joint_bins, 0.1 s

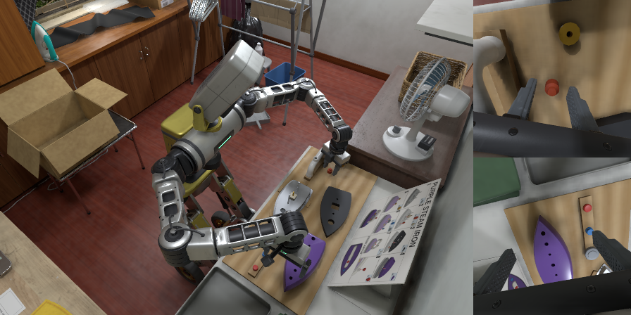R joints 106 43 -96 88 -78 96 -44, 489 -222 171, 0 0 -100, -100 2 0, 110. L joints 78 65 -83 102 84 -87 -74, 433 327 32, 0 0 -100, 93 -36 0, 44. Torso joints 331. Base. Camera 602 -630 1065, -39 56 -74, 82 57 0

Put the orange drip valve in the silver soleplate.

128 128 128 128 128 128 128 255 128 128 128 128 128 128 128 20 128 128 128 128
